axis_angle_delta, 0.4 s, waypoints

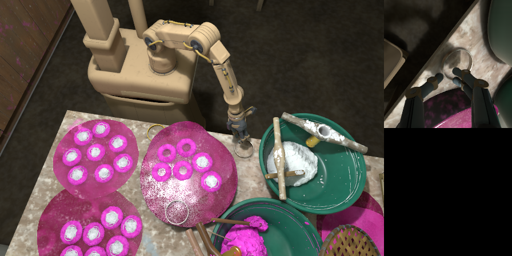R 409 -227 43, 26 -27 -93, 66 -65 37, 15, tips 0 -15 122, 10 14 123, -10 14 123. Camera 287 -640 976, -7 41 -91, 99 16 0

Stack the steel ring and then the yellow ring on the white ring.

position: -0.3 0.1 -2.5; rotation: 0.21 -0.34 -0.92 0.2; thumb: 0.0 0.0 0.0; index: 0.0 0.0 0.0; middle: 0.0 0.0 0.0
